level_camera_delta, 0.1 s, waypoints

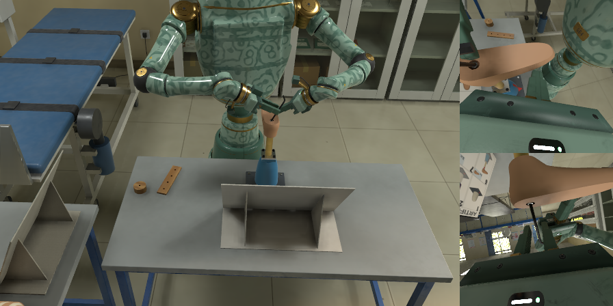R 169 777 1222, 88 47 6, -8 2 100, 22. L 202 837 1313, -69 64 34, 44 1 90, 0. Base. Camera 1868, 1 62 78, 100 -1 0

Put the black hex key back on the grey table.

R508504502500500500500 L500500500500500500501 B500500501
